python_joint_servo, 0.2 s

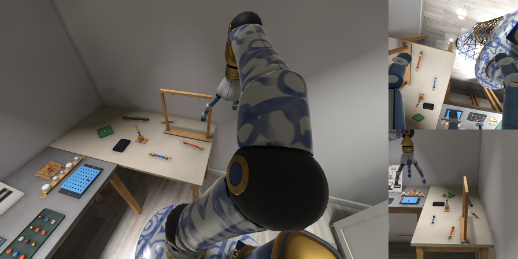R joints -1 -22 -60 90 -20 101 -152, 85 -312 459, 0 0 -100, 0 100 0, 142, tips 0 -82 147, 71 41 147, -71 41 147. Torso joints 536. Base. Camera -17 81 766, 38 -63 -68, -86 -52 0
arm.servo_j([-0.010, -0.389, -1.055, 1.566, -0.342, 1.763, -2.651])
arm.gripper.move(0.142)
arm.move_thumb(0.000, -0.082, 0.147)
arm.move_index(0.071, 0.041, 0.147)
arm.move_middle(-0.071, 0.041, 0.147)
torso.move(0.536)
base.move(0.000, 0.000, 0.000)

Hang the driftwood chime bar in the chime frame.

arm.servo_j([-0.009, -0.389, -1.054, 1.567, -0.343, 1.763, -2.649])
base.move(0.050, 0.028, -0.120)
